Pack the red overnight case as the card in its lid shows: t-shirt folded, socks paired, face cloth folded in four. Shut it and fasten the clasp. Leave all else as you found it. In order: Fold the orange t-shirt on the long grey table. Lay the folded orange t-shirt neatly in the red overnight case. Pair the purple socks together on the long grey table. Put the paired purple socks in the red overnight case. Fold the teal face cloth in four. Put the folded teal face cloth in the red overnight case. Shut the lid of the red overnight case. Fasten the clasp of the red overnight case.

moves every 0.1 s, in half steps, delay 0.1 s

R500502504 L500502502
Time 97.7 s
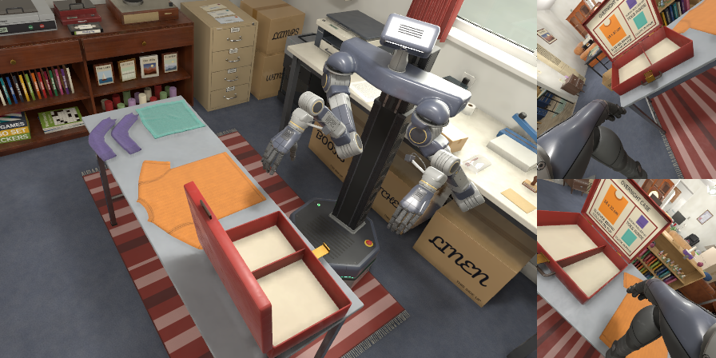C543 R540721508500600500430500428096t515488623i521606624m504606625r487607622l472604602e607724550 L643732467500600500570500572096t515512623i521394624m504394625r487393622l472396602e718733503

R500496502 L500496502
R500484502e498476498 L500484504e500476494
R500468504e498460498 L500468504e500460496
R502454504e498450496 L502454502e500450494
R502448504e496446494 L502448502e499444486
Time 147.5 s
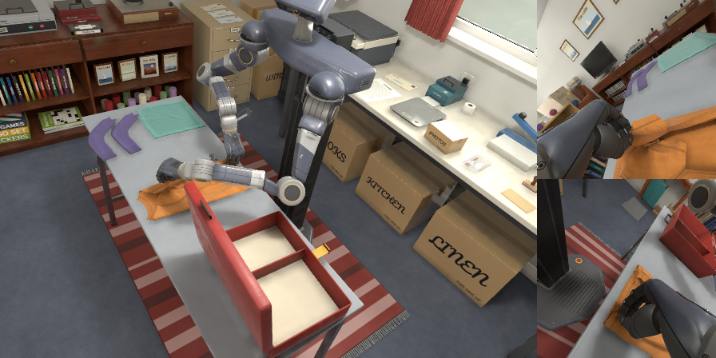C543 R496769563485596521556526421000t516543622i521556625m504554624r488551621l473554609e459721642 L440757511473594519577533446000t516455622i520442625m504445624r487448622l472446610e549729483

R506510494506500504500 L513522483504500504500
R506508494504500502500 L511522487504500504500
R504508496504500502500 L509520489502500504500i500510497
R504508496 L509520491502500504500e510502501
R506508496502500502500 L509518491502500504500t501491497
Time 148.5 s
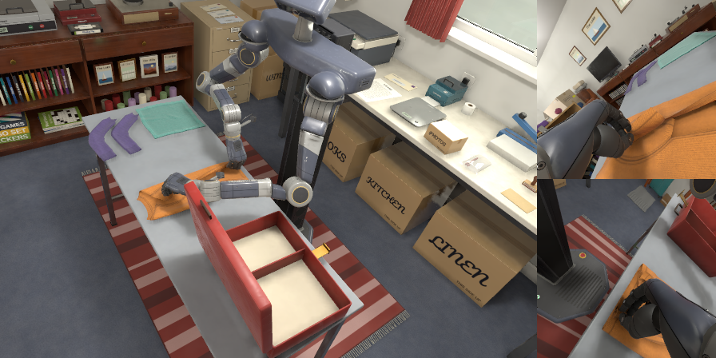C543 R497772561481594528554534423000t516543622i521556625m504554624r488551621l473554609e460725635 L444767505467591523575540448000t516455622i521442626m504446624r487448622l472446610e555733488

Lm500502499
R502502500
hold
Lt500490496
L502502498502500502500
R502504500498500500500 L504506496502500504500
R504506498 L506510496504500506500
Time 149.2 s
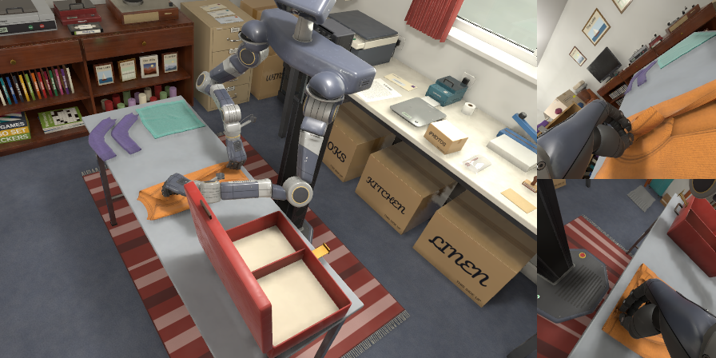C543 R497772561481594528554534423000t516543622i521556625m504554624r488551621l473554609e460725635 L444767505466591524575542448000t517455622i522442626m504446624r487449622l472446609e555734488

R504506496496500498500 L508512495504500506500
R504506496 L506510494504500504500
R504504498496500498500 L504506496
R504504498494500496500t501507497i499493498m500499500 L504504498498500498500t500492497i498510497
R502502500492500495500t500506498i500494498 L504504498496500496500t499498499i499507498m500500501r500498500l500498500
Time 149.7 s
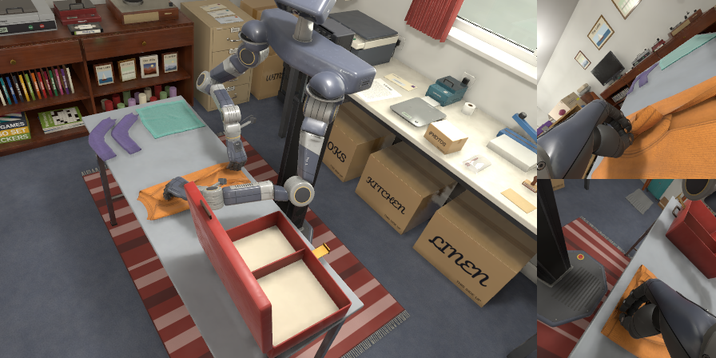C543 R498773560483595524555530422000t516543622i521556625m504554624r488551621l473554609e460725637 L445769503463589526573545449000t517455622i522442626m504446624r487449622l472446609e556735490

R502502500492500495500t500505498r500501500 L504502498494500494500t499507501i499501499m500496501r500493500l501494500
R504502498492500493500t500500501i500498499m500502500r500504500l499503500 L504500498495500492500t499509502i500499499m500495501r500493500
R504502498490500493500t499492502i500503500m500506501r500508500l500505500 L504500496493500491500t499512502i500496500m500493501r500492500l500493500
R504502498488500493500t499490502i500505500m500507501r500508500 L504502498493500489500l500495500
R504502496487500491500t500488501i500508501m500507501r500509500l499509500 L504502498491500487500t500506500i500495500m500495500r500495500l500494500
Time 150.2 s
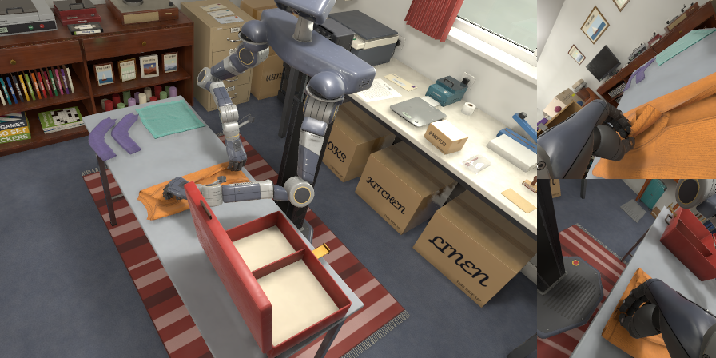C543 R499773559488598517557520420003t515539624i521557625m504558624r488557621l472557609e460722642 L446769502469593521576537447010t515466624i521441625m504440625r487440622l473439609e555733487

R507502492487500491500t500493501i500505501l500506500 L506502496487500483500i500497500
R509504489485500489500t500495500i500505500m500504500r500505500l500507500 L511502493486500479500t500503500i500496500m500496500r500496500l500495500
R511504485481500487500l501505500 L515502489482500475500
R515502481483500489500t500498500m500503500r500503500l500504500 L519502483482500475500t500503500i500497500m500498500r500497500e479468462
R520500477488500493500 L524502480486500479500e488472467
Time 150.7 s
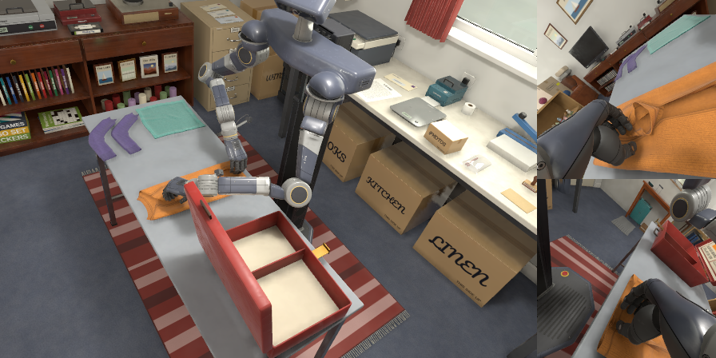C543 R501773555499600502558502418021t515529624i521565625m504565625r488565621l473567610e461720647 L449770500488599508581514443021t515471624i521435625m504435625r487435622l473432610e551727480

R522498476494500496500t500498500i500502500m500502500r500502500l500502500 L524498478489500485500t500502500i500498500m500498500r500498500l500498500
R518494479496500498500 L521494482493500489500
R511488485t500497500i500502500m500502500r500502500l500502500 L519486485494500494500t500502500i500498500m500498500r500498500l500498500
R507478488t500498500l500502500 L515474489
R503472492500502500500t500498500i500502500m500502500r500502500e507510488 L510468495500498500500t500502500i500498500m500498500r500498500l500498500
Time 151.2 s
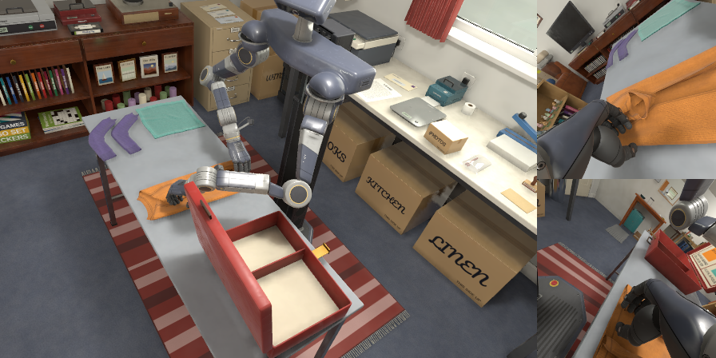C543 R505771549502600497558497418026t515526624i521567625m504567625r488568621l472570609e463724643 L455767494500600500582500443026t515474624i521433625m504433625r487432622l472430610e552724476

R500472496500504500500e509508493 L508470501500494500500i500499500
R498476500502504500500l500501500e504506494 L508472503500492500500i500499500
R498478502502504502500 L508474505500494500500
R498480502502504502500t500499500r500501500l500501500 L506476504500494500500t500501500
R496482502502504500500 L506480504500492500500
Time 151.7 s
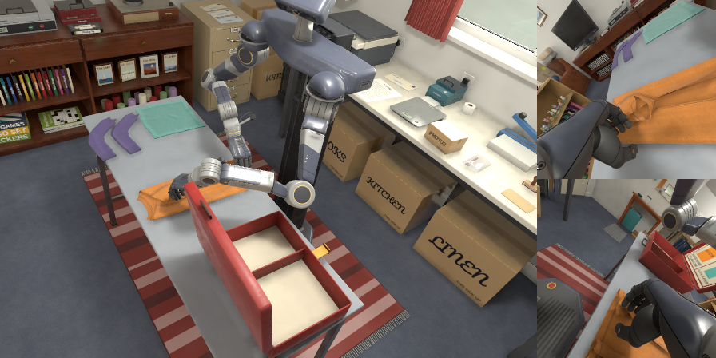C543 R505763549501600498555498417029t515525624i521569625m504569625r488569621l472571609e464725642 L457759494499600499585500447029t515475624i521431625m504431625r487430622l472429609e554723474

R496484504500504500500i500501500m500501500l500501500 L506482506500494500500i500499500m500499500r500499500l500499500
R498484504500504502500 L506482506500494500500
R498488504 L504484504
R496490504502502500500 L504486504500496500500
R496490504 L504488504t501501500
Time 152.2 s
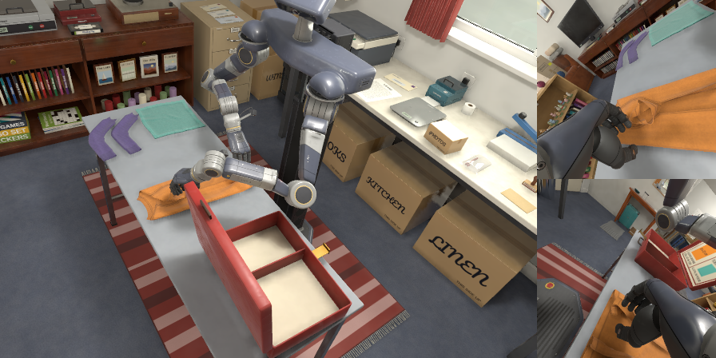C543 R503759549500600499553499415031t515524624i521570625m504570625r488570621l472572609e464725642 L458754495499600500588500452030t514475624i521430625m504430625r487430622l472428609e554723474

R498492506500502500500 L504490504500496500500
R498492506500502502500 L504490504
R498494506500502502500 L504492504500498500500
R498496504500502500500 L504494504
hold
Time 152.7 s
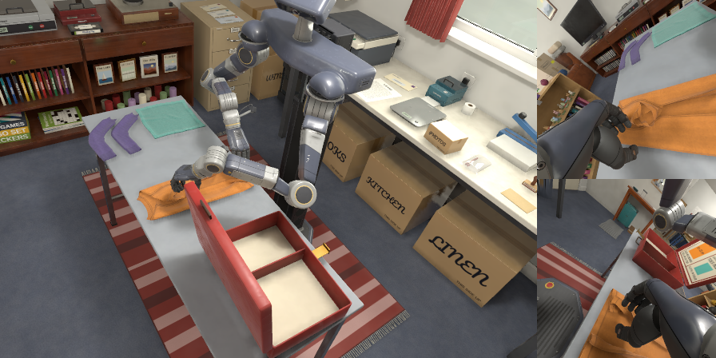C543 R502756550500600499551500414031t515524624i521570625m504570625r488570621l472572609e464725643 L459751496500600500589500455031t515476624i521430625m504430625r487429622l472428609e554723474

hold
hold
R502502502
hold
R502502504 L500502502
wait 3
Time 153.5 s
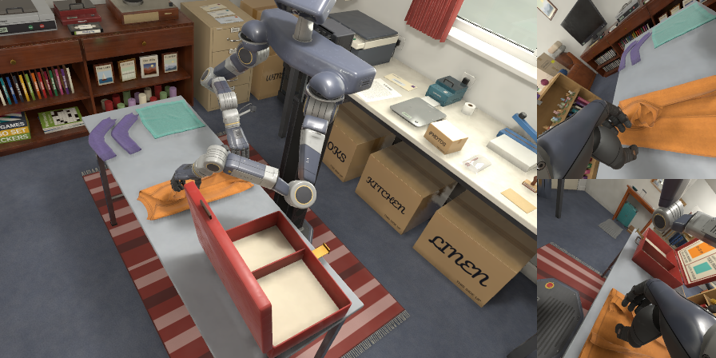C543 R502756550500600500551500414031t515524624i521570625m504570625r488570621l472572609e464724643 L459751497500600500589500455031t515476624i521430625m504430625r487429622l472428609e554723474

B496500500
B483499500
B469498501
R510500507500500502500 B462498501
B467499501
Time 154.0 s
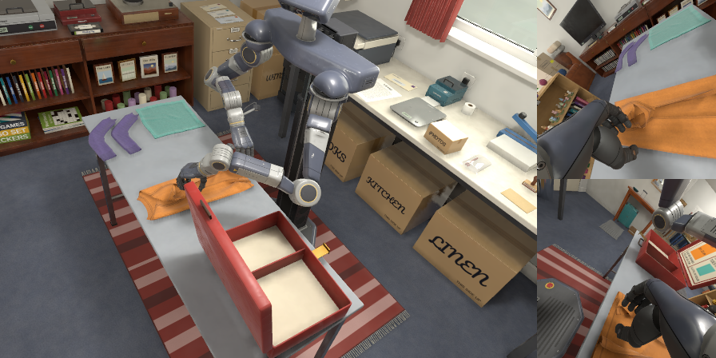C543 R511756557500600500551500414031t515524624i521570625m504570625r488570621l472572609e472724650 L468751503500600500589500455031t515476624i521430625m504430625r487429622l472428609e563723481

B480499500
hold
hold
hold
hold
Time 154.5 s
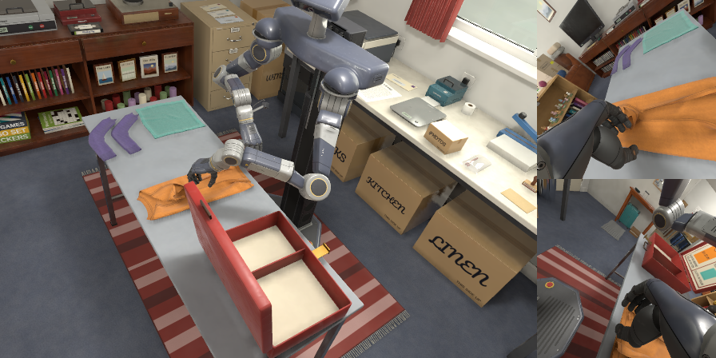C543 R514756560500600500551500414031t515524624i521570625m504570625r488570621l472572609e476725652 L470751506500600500589500455031t515476624i521430625m504430625r487429622l472428609e567723484

hold
R508500507
hold
hold
hold
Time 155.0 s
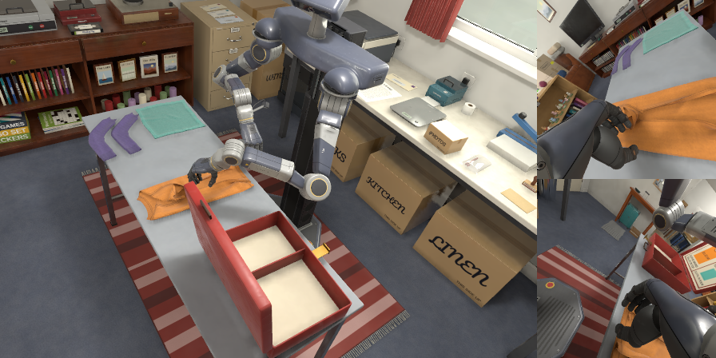C543 R515756560500600500551500414031t515524624i521570625m504570625r488570621l472572609e476725653 L471751506500600500589500455031t515476624i521430625m504430625r487429622l472428609e567723484

hold
R504500502
Re498512494 Le494502494
Re497524490 L502500500e493508489
Re497532486 Le489512487
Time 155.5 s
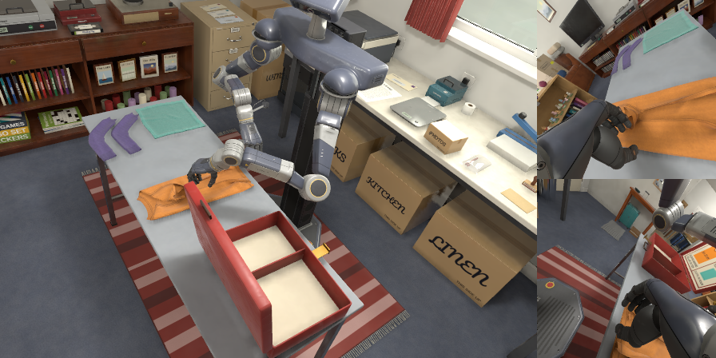C543 R515756560500600500551500414031t515524624i521570625m504570625r488570621l472572609e476727652 L472751506500600500589500455031t515476624i521430625m504430625r487429622l472428609e567724483

Re495538482 Le489514487
Re494542477 Le487516485
Re492546473 L502500502e485518485
Re492544471 Le485516485
Re490538473 Le487514487
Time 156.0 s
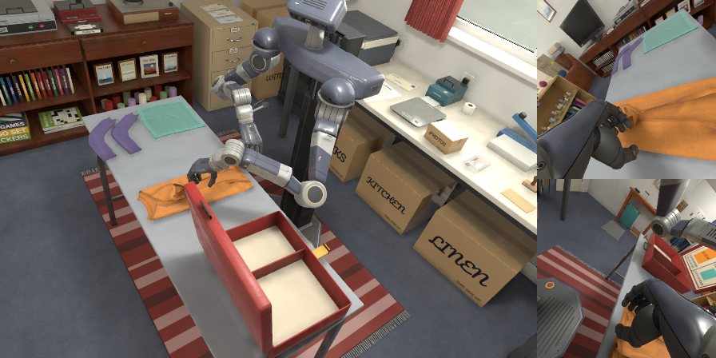C543 R515755560500600500551500414031t515524624i521570625m504570625r488570621l472572609e475738647 L471751506500600500589500455031t515476624i521430625m504430625r487429622l472428609e564729480

Re490530475 L502502500e489512489
R502504502e492522479 Le491508491
Re493514485 L502502502
hold
hold
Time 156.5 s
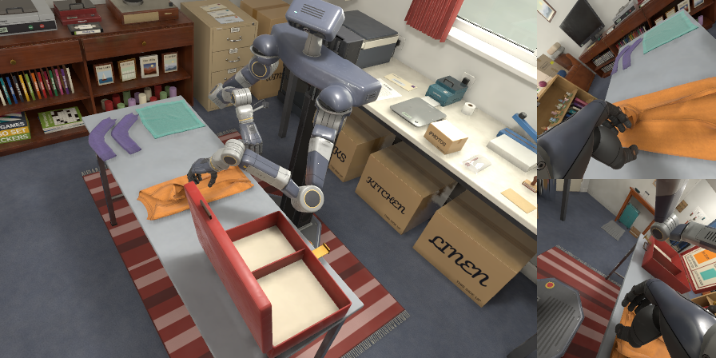C543 R515755560500600500551500414031t515524624i521570625m504570625r488570621l472572609e473743643 L471751506500600500589500455031t515476624i521430625m504430625r487429622l472428609e563732478

R494506504500504500500 L510502501500498500500
R488506503500510500500t500499500m500501500r500501500l500501500 L518504503500496500500l500499500
R484506505498512500500 L524504506500494500500
R480506505498516500500 L530504506500494502500
R475508506498520500500 L535506509502492502500
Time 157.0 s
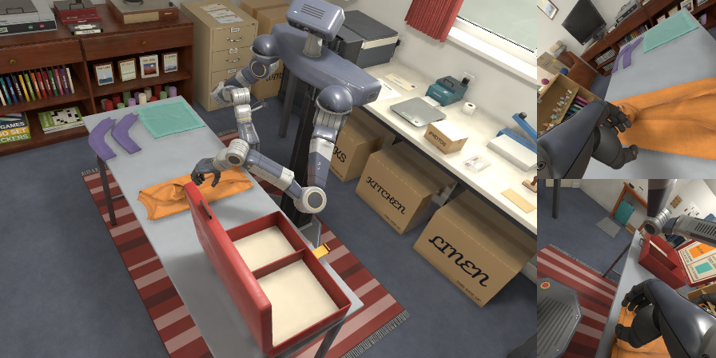C543 R511756561500600499543499409032t514524624i521570625m504571625r488571621l472573609e475743648 L476751507499600500591501458031t515476624i521430625m504430625r487429622l472427609e567735480

R471510508498522500500i500501500 L541506511502492502500t500501500i500499500m500499500r500499500
R467512508498526500500t501499500 L549510518500490502500
R467512508498530500500r500501500l500501500 L555514522500488500500l500499500
R469514510498534500500 L558516528502486500500t500501500e548530530
R471516510498534500500t500499500m500501500 L560518535502486502500i500499500m500499500r500499500e553532540
